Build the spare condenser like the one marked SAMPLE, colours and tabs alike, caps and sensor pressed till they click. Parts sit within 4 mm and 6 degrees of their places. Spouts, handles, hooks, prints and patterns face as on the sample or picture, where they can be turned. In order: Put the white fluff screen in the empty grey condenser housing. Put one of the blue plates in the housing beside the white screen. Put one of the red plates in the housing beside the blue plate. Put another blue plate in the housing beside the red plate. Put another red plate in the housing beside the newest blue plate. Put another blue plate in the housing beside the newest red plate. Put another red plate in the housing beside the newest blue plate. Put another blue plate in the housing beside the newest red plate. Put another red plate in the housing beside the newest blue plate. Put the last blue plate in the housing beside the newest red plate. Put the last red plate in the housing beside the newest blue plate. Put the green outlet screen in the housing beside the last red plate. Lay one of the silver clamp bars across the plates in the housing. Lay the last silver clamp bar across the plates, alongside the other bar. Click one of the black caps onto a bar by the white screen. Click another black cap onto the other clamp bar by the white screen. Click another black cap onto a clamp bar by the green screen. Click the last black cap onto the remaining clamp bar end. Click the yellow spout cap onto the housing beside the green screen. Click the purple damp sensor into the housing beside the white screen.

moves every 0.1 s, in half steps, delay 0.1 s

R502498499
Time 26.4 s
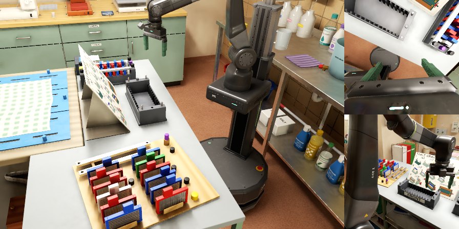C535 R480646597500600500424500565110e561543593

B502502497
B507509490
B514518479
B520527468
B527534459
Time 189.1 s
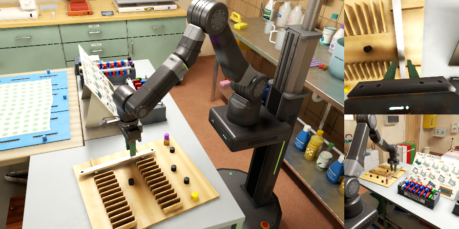C535 R459685450501600500455500589030e524568478

R472528488
R491530497499500502500
R500520500
R502510501
hold
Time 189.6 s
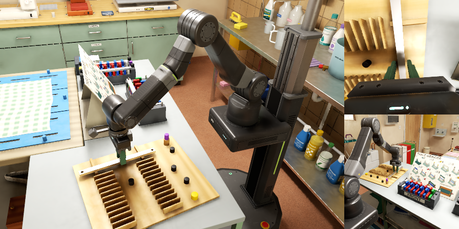C535 R454692448500600500455500589030e519573475

hold
R501498503500500500470
hold
hold
hold
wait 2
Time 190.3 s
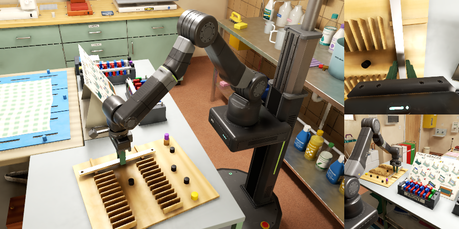C535 R454693448500600500455500589019e519573475

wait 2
R503484505
R504464512500498500500
R509432535499490502500
R515406562500482500500
R521402594500472500500
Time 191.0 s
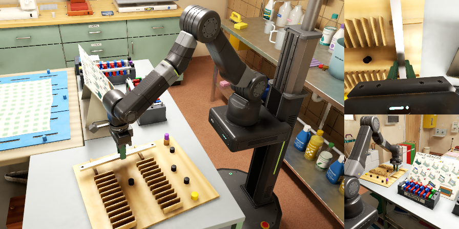C535 R456680455500600500449500586019e525565482

R528420617500462500500
R530448630500454500500
R530470635503448499500
R532488636503444499500
R532496636502442501500
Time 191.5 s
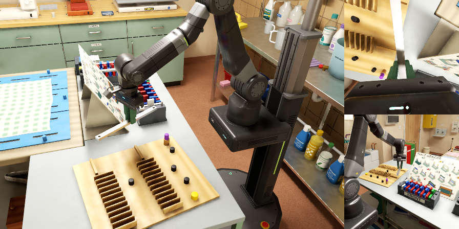C535 R463667488500600500417500556019e536552501

R532498636502442501500
R532498636502440501500
R532500636500440500500
R532500636500442500500
R532500636502446501500
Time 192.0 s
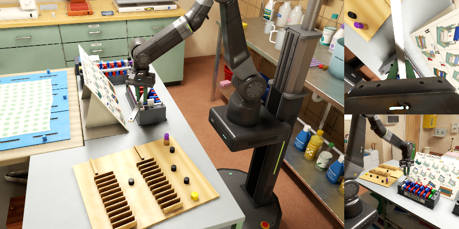C535 R471667521500600499400500510019e541547517

R531500633502450501500
R528500622503458499500
R525502606503468499500
R519502576502478501500
R513502549502488501500
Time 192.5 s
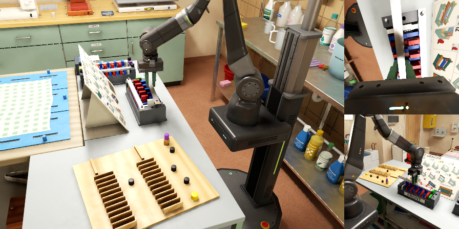C535 R478668554500600499405500470019e542547528

R507500523500494500500
R504500508500498500500
hold
hold
hold
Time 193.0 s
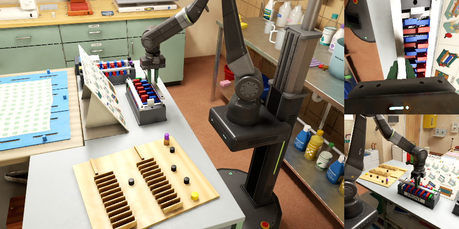C535 R479668557500600500405500468019e542547529

hold
hold
R501500496
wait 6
R501504498
R501512498502500501500
R503520499
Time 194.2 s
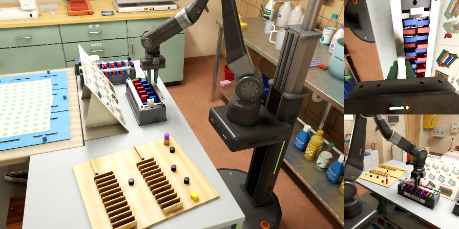C535 R479669556500600500405500468019e541547529

R503520499
R503514499
R503506499
hold
hold
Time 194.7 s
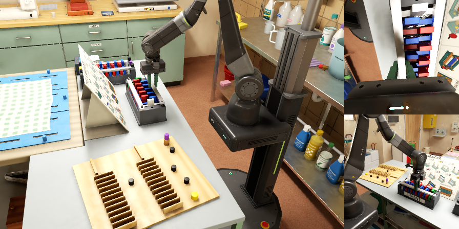C535 R479673556500600501405500468019e539549529

hold
R502508501
R503516499
R501518498
R501512498
R503506499
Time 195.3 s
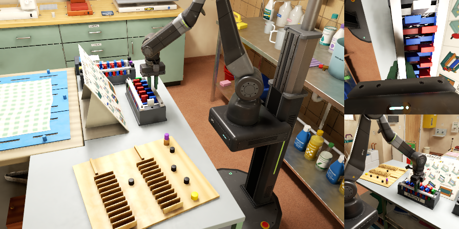C535 R479677556500600501405500468019e536550530

hold
hold
R502498501500500500510
R502498501500500500508
hold
hold
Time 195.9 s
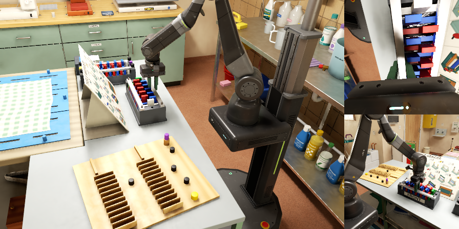C535 R479677556500600500405500468029e536550530

R503496499
R503486499
R503472499
R502458494
R504454487500500500508
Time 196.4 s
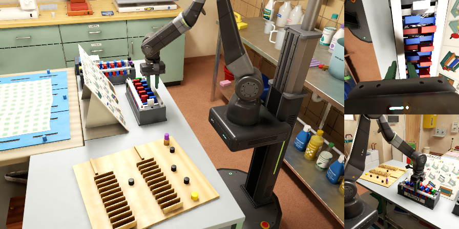C535 R479673556500600500405500468027e540548529

R509468467
R513486443
R519496413
R524498392
R528498379
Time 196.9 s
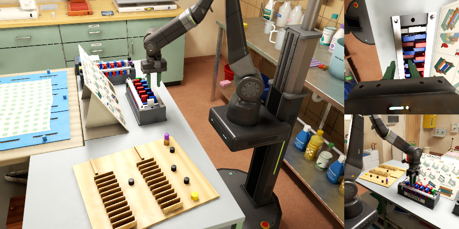C535 R482668541500600500405500468035e547545522

R528500374500502500500
R529500372
R529500372498502499500
R529498372
R529500372
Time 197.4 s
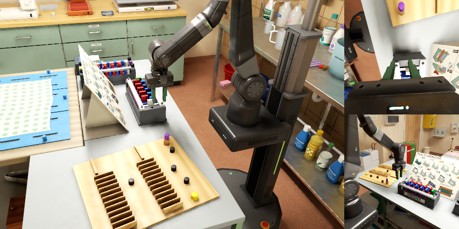C535 R489668508500600501405500469035e554543511

R529500372498502499500
R529500372
R529500372
R529504372498502499500
R527516372
